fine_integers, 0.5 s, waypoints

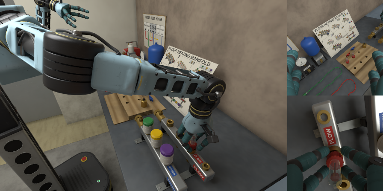R 357 -636 106, 0 1 -100, -83 56 1, 17, tips 18 -16 131, 19 16 131, -19 17 131, -19 -17 131. L 398 154 449, 54 -72 -44, -84 -49 -24, 112, tips 19 66 131, 19 -66 131, -19 -66 131, -19 66 131. Base. Camera 24 -773 514, 56 63 -54, 73 -68 -4
35709,-63571,10632,-14725,27723,191,1661,1847,-1636,13095,1857,1645,13103,-1857,1675,13104,-1857,-1663,13107,39795,15448,44893,19929,-13479,14278,11170,1858,6611,13104,1857,-6616,13100,-1857,-6616,13100,-1857,6614,13101,0,0,0

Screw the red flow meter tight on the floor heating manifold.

35736,-63568,10618,-14532,27817,189,680,1847,-1136,13095,1857,1145,13103,-1857,1175,13104,-1857,-1163,13107,39803,15496,44877,19922,-13478,14289,11170,1858,6612,13103,1857,-6616,13100,-1857,-6616,13100,-1857,6616,13100,-3,-1,1
